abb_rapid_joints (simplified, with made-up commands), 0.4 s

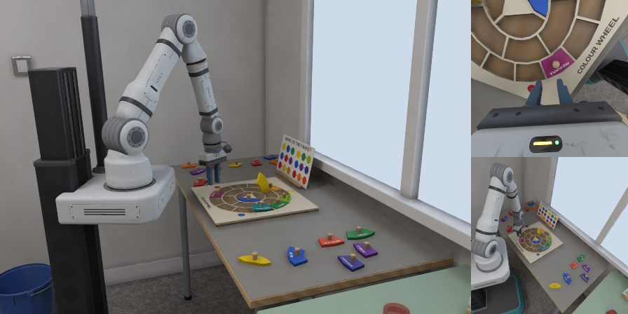R joints -51 32 132 -1 16 -90, 297 296 62, 0 -1 -100, -61 -80 1, 30. Torso joints 483. Base. Camera 482 -1238 575, -6 96 -26, 100 6 -2
MoveAbsJ [-51.4,32.2,132.3,-1.0,15.9,-90.3], v10, fine, tool0;
g_MoveTo 29.7;
Set_torso [483.2];
Set_base [0.0,0.0,0.0];

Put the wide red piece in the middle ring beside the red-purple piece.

MoveAbsJ [-59.4,33.9,126.9,-0.3,19.9,-47.0], v200, fine, tool0;
g_MoveTo 30.2;
